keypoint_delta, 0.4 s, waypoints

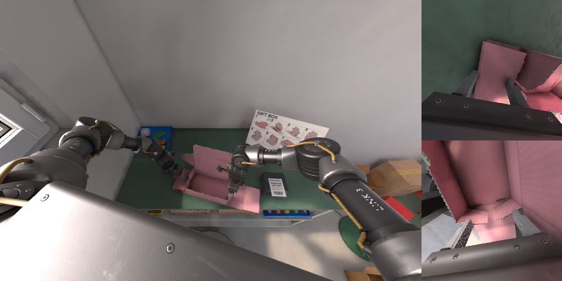R 118 751 286, -1 100 1, 28 -1 96, 88. L -186 813 366, 31 94 -9, 91 -33 -26, 62. Base. Camera 1626, 0 78 63, 100 0 0

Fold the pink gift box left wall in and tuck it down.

R503510500499499493502501501 L483479506543452489574485480 B500500500
